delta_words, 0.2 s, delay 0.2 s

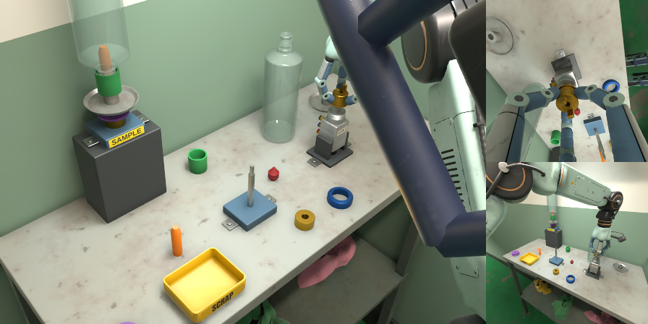R 212 552 889, -1 100 0, -15 0 -99, 25, tips 0 -20 145, 18 11 145, -19 11 145. Base. Camera 705, 2 64 77, 100 -3 0

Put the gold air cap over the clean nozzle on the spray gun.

R down 3 close 15t500514493i481491490m519489489 B500500500
